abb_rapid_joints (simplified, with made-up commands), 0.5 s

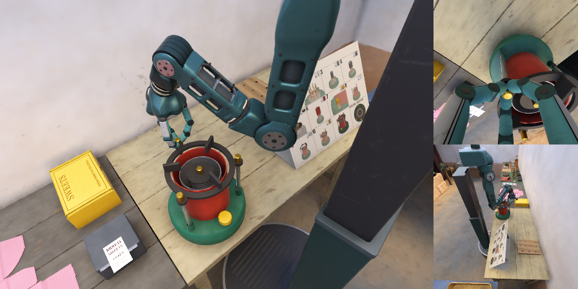R joints -30 -2 137 -10 -103 -159, 322 135 235, -13 6 -99, -99 -9 13, 6, tips 0 -7 149, 9 5 151, -14 8 153. Torso joints 822. Base. Camera -116 385 707, 52 -46 -72, -73 -68 -9
MoveAbsJ [-29.7,-2.3,136.8,-10.3,-102.9,-159.1], v10, fine, tool0;
g_MoveTo 6.0;
Set_thumb [0.0,-7.2,148.9];
Set_index [9.3,5.4,150.8];
Set_middle [-13.9,8.0,153.4];
Set_torso [822.1];
Set_base [0.0,0.0,0.0];

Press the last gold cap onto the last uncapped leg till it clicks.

MoveAbsJ [-29.6,-2.3,136.1,-10.3,-102.0,-159.1], v10, fine, tool0;
g_MoveTo 0.0;
Set_thumb [0.0,-8.3,148.9];
Set_index [8.3,5.4,150.8];
Set_middle [-12.8,8.0,153.5];
